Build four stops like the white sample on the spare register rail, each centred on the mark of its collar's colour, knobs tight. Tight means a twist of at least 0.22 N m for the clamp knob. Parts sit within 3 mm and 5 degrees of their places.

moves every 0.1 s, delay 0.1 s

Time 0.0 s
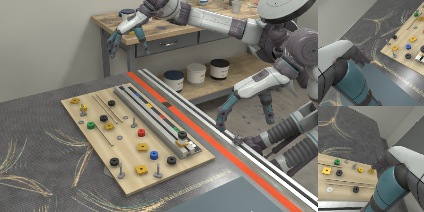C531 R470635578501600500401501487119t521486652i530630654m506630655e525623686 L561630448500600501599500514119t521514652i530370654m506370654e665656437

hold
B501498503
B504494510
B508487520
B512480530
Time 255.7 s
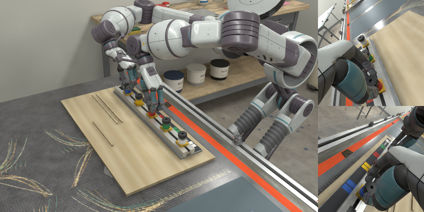C531 R465679594503600498566497425023t521535653i534579654m509580654e480630716 L493677548502600496448504585024t521465653i533420654m509421654e565589513

R501499500500539500500t501515496i498492498m500494498 L501500500500541500500
R501499500500542500500 L501499500500546501500
R501499499499540501500t502516496i498491498m500493498e516491527 L501500499501548501500e532507465
R501500499499538501500 L501500499501549501500e535526453
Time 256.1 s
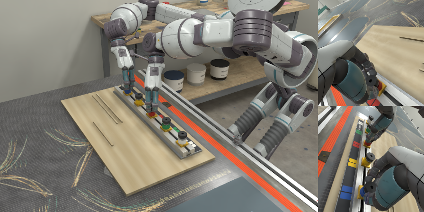C531 R465679595502600498518498402023t520535653i534578655m509580654e485628728 L493677548500600496504504600024t521465653i534420654m509421654e572586507

R501500499499536501500 L501500499501550501500e538537449
R500500499499535501500 L501500499501550501500e542545448
R500500500499535501500e501506503 L501500500501550501500
R500500500500536501500e495517498 L501500499501549501500
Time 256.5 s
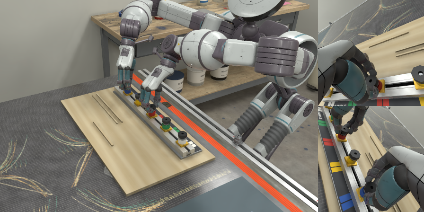C531 R465679594500600498467498406023t520535653i534578655m509579654e489624734 L493677548499600496568503573024t521465653i534420654m509421654e587599488

R500500500500538501500 L500500500501547501500
R500499499500540501500 L500500500502545501500
R500499499500542501500 L501499499502543501500e535520480
R499500499501544501500 L500499499502540501500
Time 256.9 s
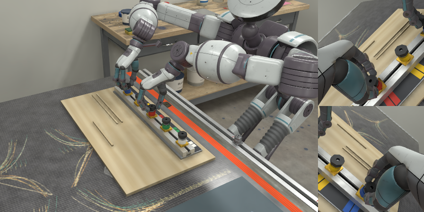C531 R465679594499600498422498437023t520535653i534578655m509579654e487627730 L493677548498600498599503515024t521465653i534420654m509421654e604609475

R499500500501545501500 L500499500502537501500
R499500499501547501500e482481445 L500500500502535500500
R500499499502548501500 L500499500502534500500
R500499499502547500500e487480441 L499499500502534500500
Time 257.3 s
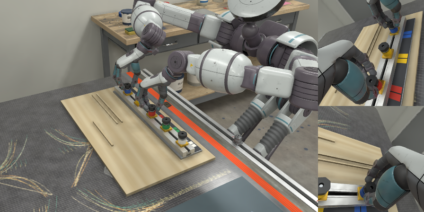C531 R465679594498600499400498498023t520535653i534578655m509579654e480621714 L494677548497600499593502463024t521465653i534420654m509421654e612616470

R500500499502546500500e492474443 L499499500501534500500e492523498
R500500500503546500500e499462444 L500499501501534500500
R500500500503547500500e504458447 L500499501501537500500
R500499500502548500500e508460451 L500499500501541499500
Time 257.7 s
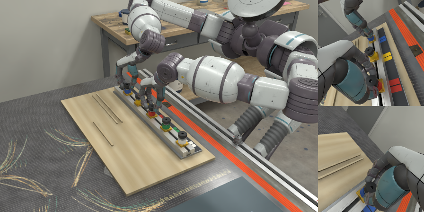C531 R465679595498600501420498561023t520535653i534578655m509579654e477611692 L494677548497600502564503423024t521465653i534420654m509421654e609625469

R500499500502545500500e508469458 L499499501500541499500t500483495
R500499501502539499500t503514497i499492498m500494498e507478467 L499499501500537499500t500486496i499507498m500507497
R500499500t501506499i499497499m500498499 Lt500494499i500503499m500503499
R501499499501502500500t500499500i500501500m500501500 L499499502500501499500t501500500i500499500m500499500
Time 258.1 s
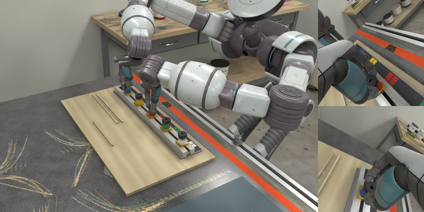C531 R464679595499600503468496595023t520535653i534578655m509579654e480598676 L494677548499600504514504401024t520465653i534420654m509421654e596634473

R502499500501484500500e502496505 L500499502499483499500t501500500
R501500500500471500500i500501500m500501500 L501500501499471500500t501500500i500499500m500499500
R501500501500461500500t500499500m500501500e504495527 L501499500500464500500t500501500i500499500m500499500e532482490
R501500501500454500500t500498500i500502500m500502500 L501499501500461501500t500502500i500497500m500498500
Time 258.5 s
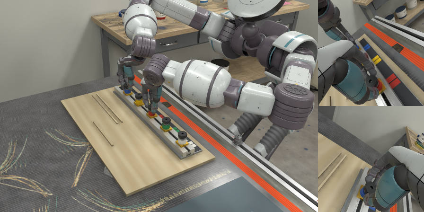C531 R464679594498600504443496582027t520533653i534580655m509581654e481596678 L493677548499600502541503409028t521467653i534419655m509419655e600632472

R501499501499451500500t500495500i500506500m500505500 L501499501500461501500t500505500i499494500m500495500
R501500501499452500500t500494500i500507500m500505500e499524555 L501500501500464501500e522472498
R500500501499453500500t501497500e497541559 L500500500500466501500t501502500i500498500
R499501502499454500500t501500500m500501500 L499500500500467501500
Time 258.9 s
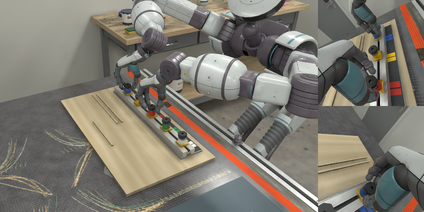C531 R465678594497600503402497519039t520527653i534587655m509587654e481604701 L493677548498600501585502448038t521471653i533413655m509414655e611618470

R499501502499454500500t501502500 L500501500500467501500e503488502
R501500501498454500500 L501500500500466501500e495507500
R501500501498455499500 L501500500500463501500e485518501
R500500501498456499500 L499500500499460500500
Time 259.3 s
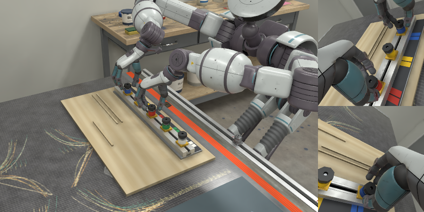C531 R465679594497600501407497462037t521529653i534587655m509587654e484612717 L493677548497600501599503488037t521471653i534413655m509414655e611617470

R498500501498458499500 L499500500499457500500
R498501502498461499500e511517526 L499500501498455500500
R499500501498463499500 L499500501498453500500e455481525
R499500500499464499500e503516512 L499500501498451500500
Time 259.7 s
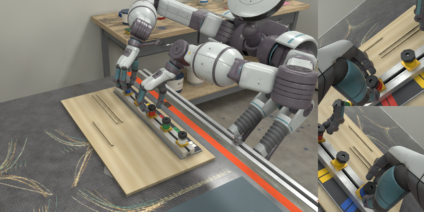C531 R465679595498600499444498417037t521529653i534587655m509587654e489620732 L493677548497600499588503548037t521471653i534413655m509414655e600617474

R498500500499465499500 L499500500498450500500
R499501501499465498500 L499501501498451499500e452482536
R499500500499465498500 L499501501498452498500e458464543
R499500500499464499500 L500499500498453498500e465456546
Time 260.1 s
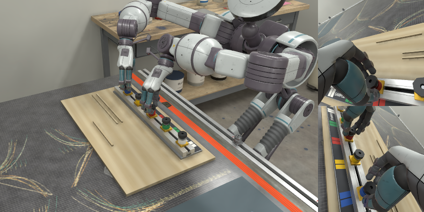C531 R465679595499600498492498400037t521529653i534587655m509587654e489625734 L493678548498600498536502593037t521471653i534413655m509414655e581611486

R500500500500462499500i500498499 L500498500498454499500t500498500m500501500e470461545
R500501500500461499500t500503500i500494499m500497500 L500499499498455499500t500495500i500504500m500504500e475468541
R499500498500460498500t500504500m500495500 L499499499499457499500t500494500i500505500m500506500e479473538
R499500499501465498500t500504500i500496500 L499499499499464499500t500494500i500505500m500506500e484481530
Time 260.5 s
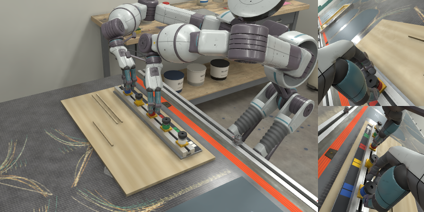C531 R465679595501600497551497414031t521532653i534582654m509584654e482629723 L494677548501600497464503593030t521467654i534417655m509417655e567593507

R500500499501474499500t500503500i500497500m500495500e487508473 L499499499499474499500t500500499i500505500m500506500e489485523
R501500499501485499500t500503500i500496500m500495500 L500499499499485499500t501501500i500505500m500506500e494489515
Rt500499500i500499500m500501500 Li499500500m500506500
Rt500506499i499499500m500499499 L500499500500498500500t501494499i499502499m500502499
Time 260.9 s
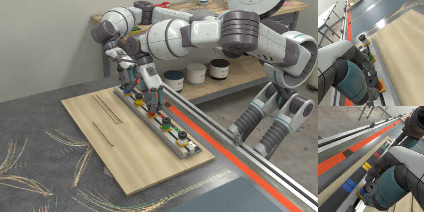C531 R465679595503600498571496430026t522533653i534580654m509580655e479631716 L493677548502600497442504582027t520468654i534421655m509423655e565588513

R500500500500500500500t500513497i499496499m500495498 Lt502486497i499505498m500503497
Rt501518495i499493498m500492497 Lt502482495i499507498m499505496
Rt501516496 Lt502486497i500506499m499505498
Rt501516496i499492498m499491497 Lm500506498
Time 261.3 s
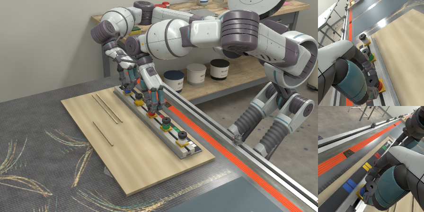C531 R465679595503600498571496430024t522536653i534580654m509581654e479631716 L493677548502600497442504581024t520466653i533420655m509423654e564588514

R500500500500507500500 L501499499500507500500t502487497i499507498
R500500500500518500500 L501500499500519500500t502486497
R501500501500530500500e513495527 L501500498500531500500t501485496i499508498e515492490
R501500500500538500500 L501499498500541501500t501483496i499508498m499506498
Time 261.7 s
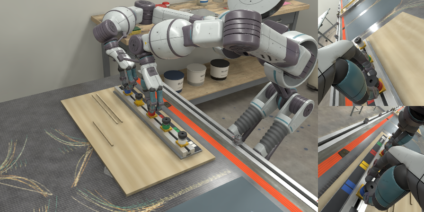C531 R465679595503600498558497419023t522536653i534579654m509580654e480631719 L493677548502600497457504590023t521466653i533421654m509424654e566588512

R501500500500542501500 L501499498500547501500t501481495m499507497
R501500500499540501500e516491528 L501500498500548501500i499509497e531510464
R501500500499538501500 L501500499500548501500e533527454
R501500499499536501500 L500500499501549501500e538540447
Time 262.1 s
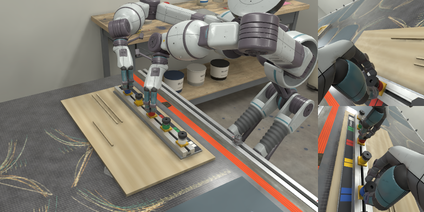C531 R465679595501600498505498400023t521536653i534579654m509580654e486628730 L494677547500600496521504598023t521466653i534421654m509424654e576587503

R501500499499535501500 L500500499501551501500e544542448
R501500499499536501500e502500504 L500500498501550501500
R501500500500536501500e496510497 L500500499501549501500
R500500500500538501500e490516488 L500499500501547501500
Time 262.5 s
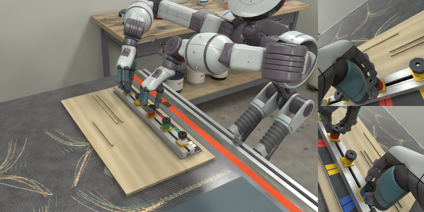C531 R465679594499600497455497411023t521536653i534579654m508580654e489625734 L493677547498600497580503560023t521466653i534421654m509424654e592601483

R499500499500540501500 L500500500502545501500
R500500499500542501500 L500499499502543501500
R501500499501544501500 L500499499502540501500
R500500499501545501500 L499499500502537501500e517516490
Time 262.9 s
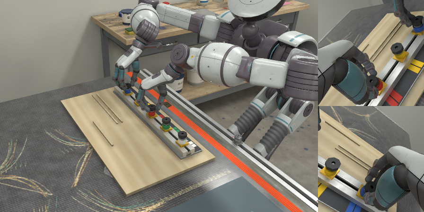C531 R465679595498600498409498458023t521536653i534579654m508580654e483627724 L493677547497600498600503494023t521465653i534421654m509424654e610612472

R500500498501546501500e481482445 L499499500502535500500
R500500498502548500500e483477441 L499499501502534500500e502518495
R500500498502548500500e487475440 L499499500502534500500
R500500498503547500500e494465441 L500499500501534500500
